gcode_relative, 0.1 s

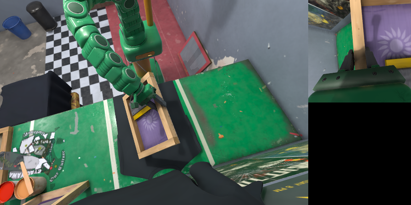R 711 21 255, 49 56 -67, 9 -79 -60, 35. Camera 962 -19 911, -39 2 -92, 26 96 -9

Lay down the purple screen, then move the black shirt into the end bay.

G91 G1 X0.1 Y-2.5 Z-0.6 A-0.5 B0.0 C0.0 S24.4
